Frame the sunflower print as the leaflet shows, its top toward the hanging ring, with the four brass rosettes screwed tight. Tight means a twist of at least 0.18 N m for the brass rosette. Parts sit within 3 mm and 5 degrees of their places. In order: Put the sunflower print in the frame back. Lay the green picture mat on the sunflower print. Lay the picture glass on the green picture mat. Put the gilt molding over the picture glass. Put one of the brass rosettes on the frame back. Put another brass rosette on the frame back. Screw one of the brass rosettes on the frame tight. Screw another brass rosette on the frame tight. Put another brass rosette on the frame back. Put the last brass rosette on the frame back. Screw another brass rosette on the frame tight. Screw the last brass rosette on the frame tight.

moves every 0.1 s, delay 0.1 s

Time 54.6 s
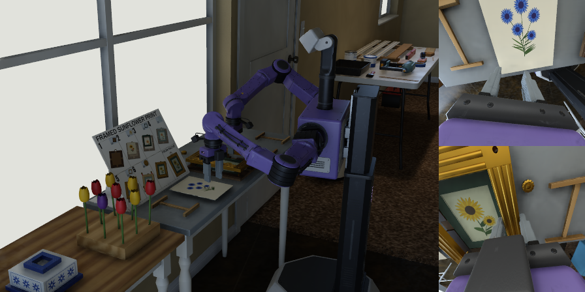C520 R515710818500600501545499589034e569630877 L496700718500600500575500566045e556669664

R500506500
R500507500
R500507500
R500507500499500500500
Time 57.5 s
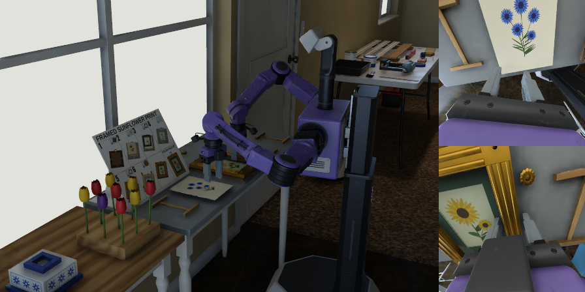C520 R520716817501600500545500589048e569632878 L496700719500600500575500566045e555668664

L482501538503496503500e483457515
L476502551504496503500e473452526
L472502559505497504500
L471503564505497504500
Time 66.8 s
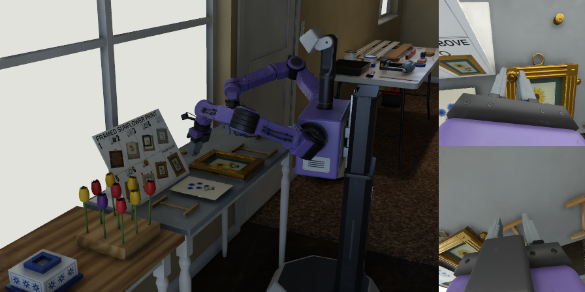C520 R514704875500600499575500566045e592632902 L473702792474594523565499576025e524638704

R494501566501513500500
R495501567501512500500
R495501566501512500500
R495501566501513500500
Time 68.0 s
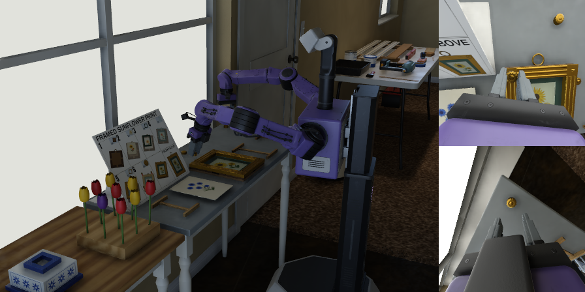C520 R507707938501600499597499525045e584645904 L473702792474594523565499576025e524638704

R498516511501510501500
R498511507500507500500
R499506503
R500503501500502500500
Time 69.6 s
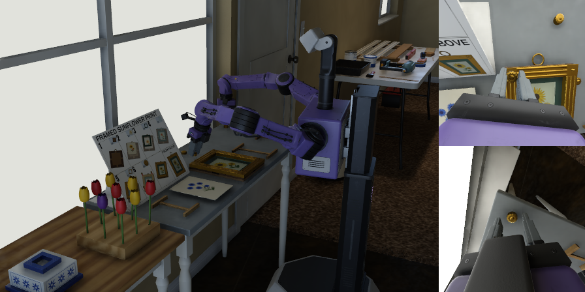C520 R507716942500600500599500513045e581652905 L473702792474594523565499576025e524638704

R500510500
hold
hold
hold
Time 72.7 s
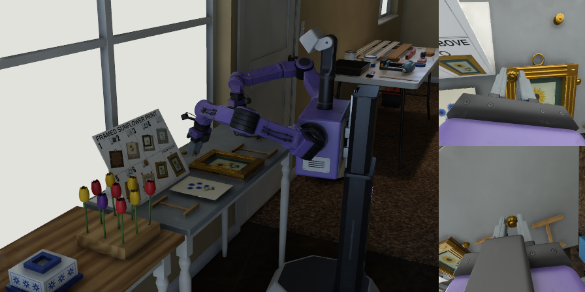C520 R521701888499600501561500579024e602632907 L473702792474594523565499576025e524639704

R517501432499480499500
R516500433499480499500
R516501433499479500500
R516501432499479500500
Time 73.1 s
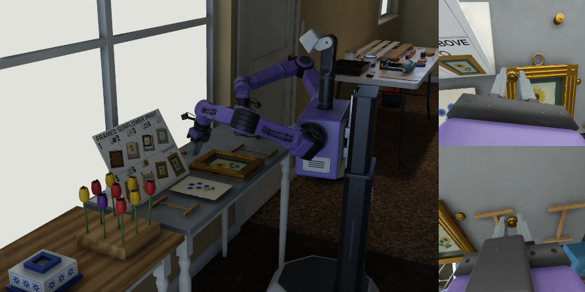C520 R527701867500600501542499591024e600629904 L473702792474594523565499576025e524639704

R517501432499479500500
R517501432499479500500
R517501432499479500500
R517501432499479500500
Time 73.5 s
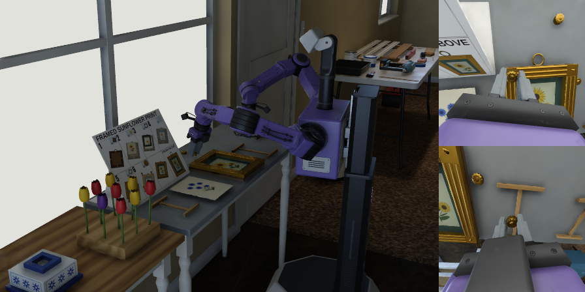C520 R534701843500600501516499599024e593626898 L473702792474594523565499576025e524639704

R517501433499479499500e471490468
R516502437499479499500
R514502444499479500500
R511504455499479500500
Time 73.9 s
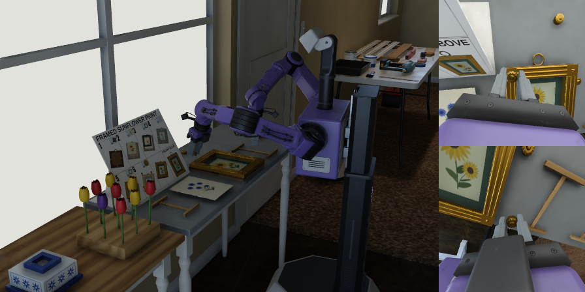C520 R540701819500600501489499599024e583622886 L473702792474594523565499576025e524638704

R508505466499480500500
R505504478499484499500
R503503487499489500500
R502502494499494500500
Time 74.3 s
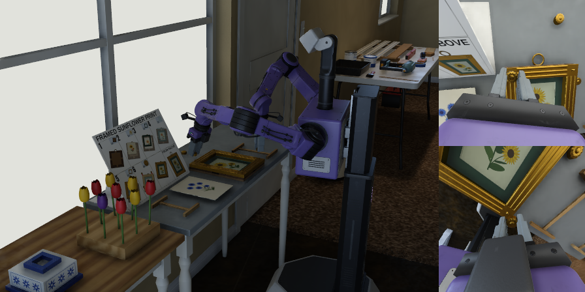C520 R544703805500600501464499593024e576622878 L473702792474594523565499576025e524638704

hold
R500501499
R500500499
hold
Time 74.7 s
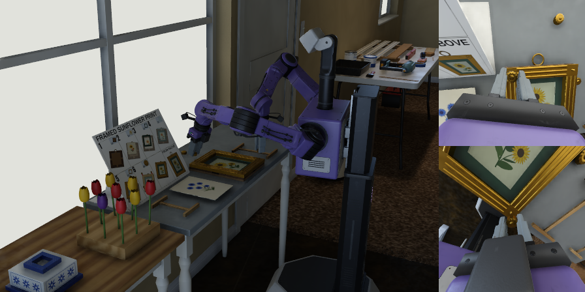C520 R544703804500600500460500592024e576622878 L473702792474594523565499576025e524638704

hold
hold
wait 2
R500504500500496500500 L501504500
R500507499500493500500 L501507500
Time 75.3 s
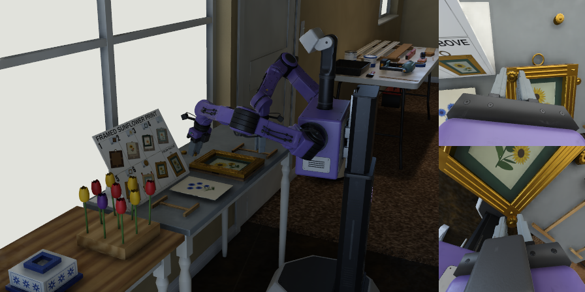C520 R544703804500600500460500592024e576622877 L473702792474594523565499576025e524638704

R500512499500488500500 L500512499499500500500
R499514499500486500500 L500514499
R500515499500488500500 L500515499
R500513500500492500500 L500513499
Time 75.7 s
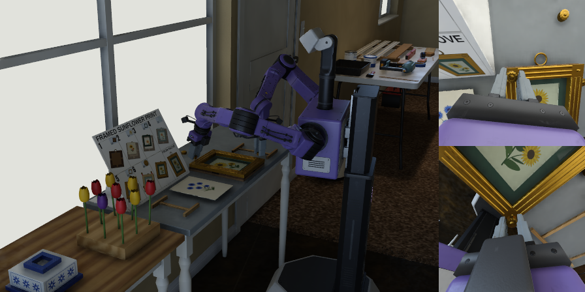C520 R544708804500600500446500584024e573625877 L473707791474594522565500576025e523640705

R500510500 L500510499
R500508500500498500500 L500509500
R500507500 L501507500
R500505500 L500506500
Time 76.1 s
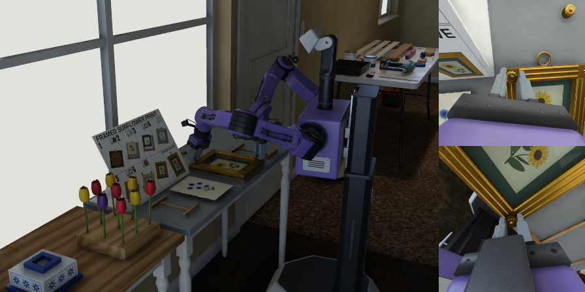C520 R544711804500600500442500582024e572626877 L473710791474594522565500576025e523641705

R500503500 L500503500
hold
hold
L500504499494495493510
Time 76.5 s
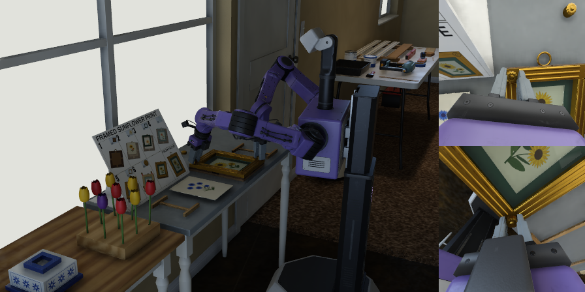C520 R544711804500600500442500582024e572626877 L473710791474594523565500576025e522641705

L501505498489491487500
L501504499486488482500
L502502499487487482500
L502501499490489485500
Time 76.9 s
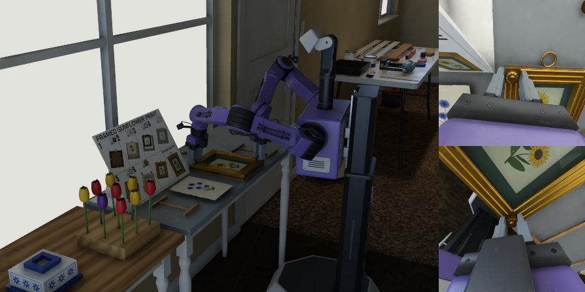C520 R544711804500600500442500582024e572626877 L473712791491599506554500584035e520640716

R500503500500504500500 L502501500493497490478
R500503500500522500500e502497498 L501501500496519495500
R500503500500544500500 L500501500498543498500
R500503500500559500500 L500501500499559499500
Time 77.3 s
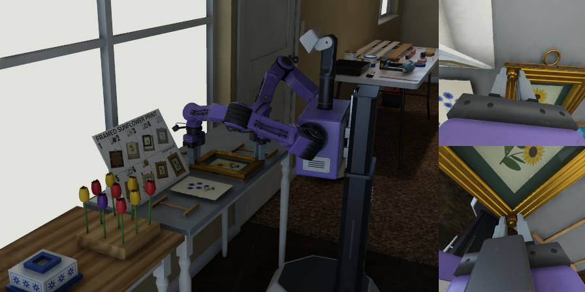C520 R544711804500600500456500590024e572626876 L474712791500600500561500579024e519640721

R500503500500564500500e502494496 L500501500500563500500
R500503500500564500500 L500501500500564500500
R500503500500565501500 L500501500500564500500
R500503500500565501500e503493494 L500501500500564500500
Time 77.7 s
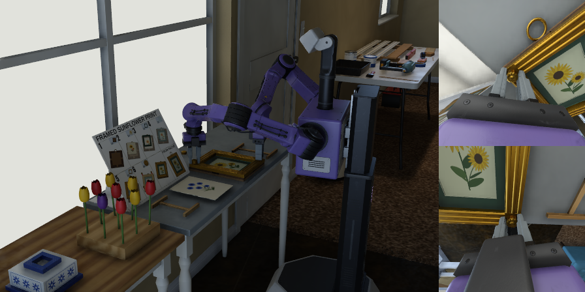C520 R544711804500600500532500595024e573623875 L474712790500600500599500512024e518640722

R500503500500565500500 L500501500500564500500
R500503500500565500500 L500501500500564499500
R500503500500565500500e504492492 L500501500500564499500
R500503500500565500500 L501501500500564499500
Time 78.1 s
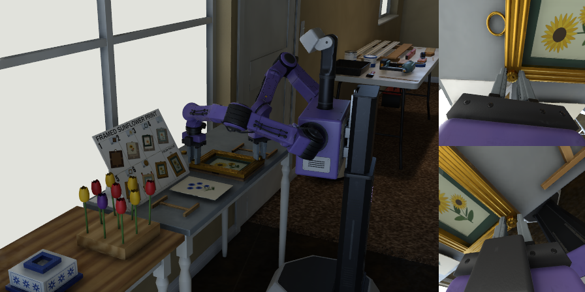C520 R544711804500600501591500541024e575621873 L474712790500600500577500436024e518640722

R500503500500565500500 L501501500500564500500
R500503500500565500500e505491490 L501501500500564500500
R500503500500562500500 L501501500500562499500
R500503500500548500500 L501501500500547499500
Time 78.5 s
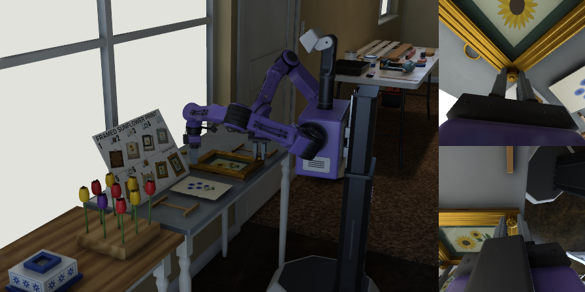C520 R544711804500600500592500462024e577618871 L474712791499600500506500400024e518640721

R500503500501527500510 L501501500500526499510
R500503500500492500500 L501501500500491500500
R500502500500462500500e496506505 L500501500500461500500
R500500500499442500500 L500500500500442500500
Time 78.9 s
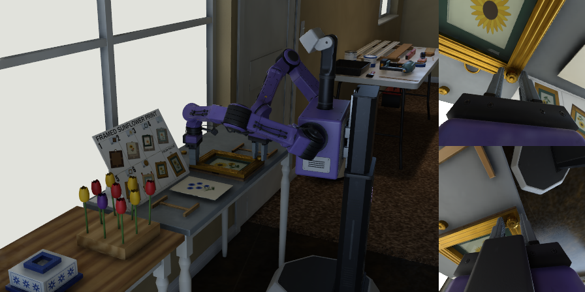C520 R544712804500600500583500444034e577616869 L474712790500600500485500401034e518641721

R500500500500437500500 L500500500500437500500
R500500499500436500500e495508507 L500500500500436500500
R500500500500436500500 L500500500500436500500e501496502
R500500500500436500500 L500500500500436500500
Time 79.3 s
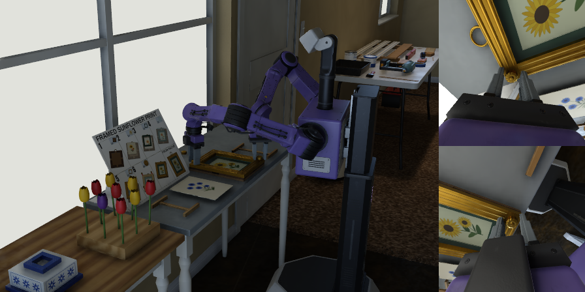C520 R544712804500600500598500519034e575620872 L474712790500600500560500420034e518641721

R500501500500436500500 L500500500500436500500
R500501500500436500500 L500501500500436500500
R500501500500436500500e497507505 L500501500500436500500
R500500500500436499500 L500501500500436500500
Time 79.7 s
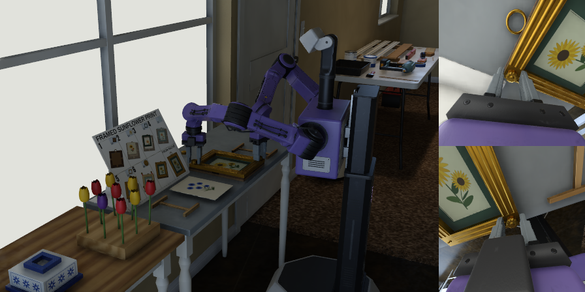C520 R544712804500600500553500585034e574623874 L474712791500600500599500489034e519640722

R500501500500436499500 L501500500500436500500
R500500500500436500500e498505503 L500500500500436500500
R500501500500439500500 L500500500500439500500
R500500500500453500500 L500501500500453500500
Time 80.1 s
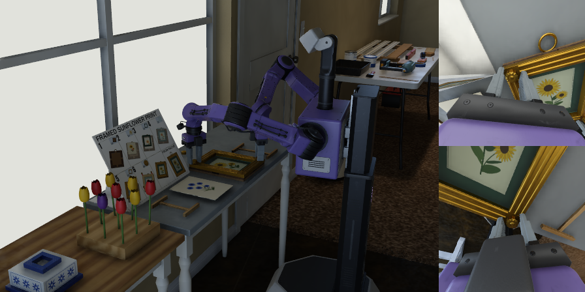C520 R544712804500600500475500597034e572625876 L474712791500600500576500565034e519640722

R500501500500474500478 L500500500500474500479
R500501500500509500500 L500501500500509500500
R500501500500539500500 L500501500500539500500
R500502500500558500500e502494496 L500501500500558500500
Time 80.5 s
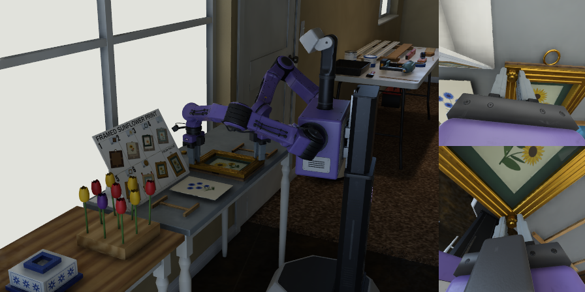C520 R544712804500600500456500590024e572626877 L474712791500600500562500579024e519640722

R500502500500564500500 L500501500500563500500
R500502500500564500500 L500501500500564500500
R500502500500564500500e503494495 L500501500500564500500
R500502500500564500500 L500501500500564500500
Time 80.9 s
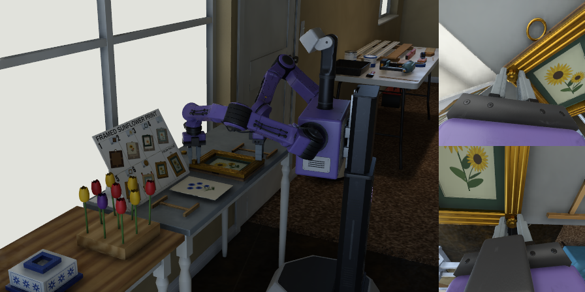C520 R544712804500600500543500590024e573623875 L474712791500600500600500502024e518640722

R500502500500564500500 L500502500500564500500
R500502500500564500500e504492493 L500502500500564500500
R500502500500564500500 L500501500500564500500
R500502500500564500500 L500501500500564500500
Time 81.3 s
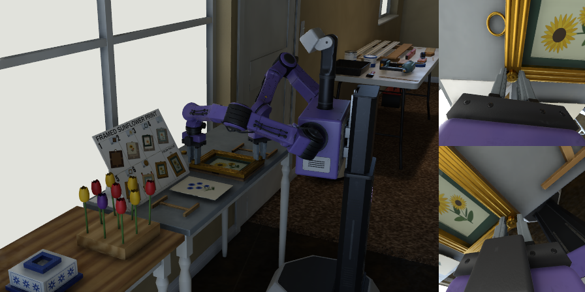C520 R544712804500600500591500540024e574622874 L474712791500600500577500436024e518640722

R500502500500564500500 L500501500500565500500
R500502500500564500500e506490490 L500501500500565500500
R500502500500561500500 L500501500500561500500
R500502500501547500500 L500501500500547500500
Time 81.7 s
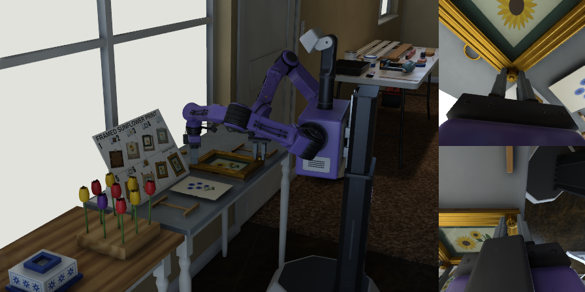C520 R544712804500600500588500453024e577617870 L474712791500600500496500400024e518640721

R500502500501526500510 L500501500500526499510
R500502500500492500500 L500501500500492500500
R500501500500461500500 L500501500500461500500
R500500500500442500500e495508508 L500500500500442500500
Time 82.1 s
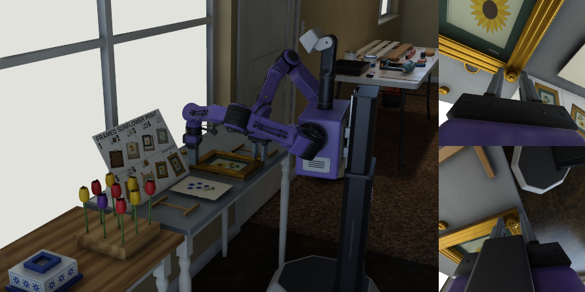C520 R544712804500600500582500443034e577617869 L474712790500600500485500401034e518641722

R500500500500436500500 L500500500500436500500
R500500500500436500500 L500500500500436500500
R500500500500436500500e495508507 L500500500500436500500e502497501
R500500500500436500500 L500500500500436500500
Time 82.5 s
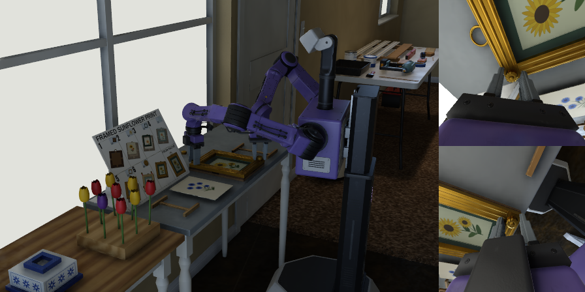C520 R544712804500600500598500519034e575620872 L474712790500600500560500420034e518641722

R500500500500436500500 L500500500500436501500
R500501500500436499500 L501501500500436500500
R500501500500436499500e497506503 L500501500500436500500
R500501500500436500500 L500501500500436500500
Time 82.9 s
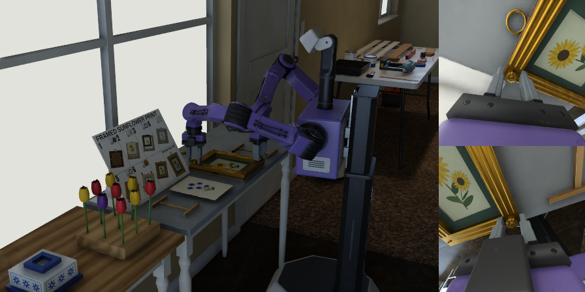C520 R544712804500600500544500590034e573624875 L474712791500600500600500499034e519640722

R500500500500436500500 L500500500500436500500
R500500500500436500500 L501500500500436500500
R500500500500439500500 L500500500500439500500
R500501500500454500500 L500501500499453500500
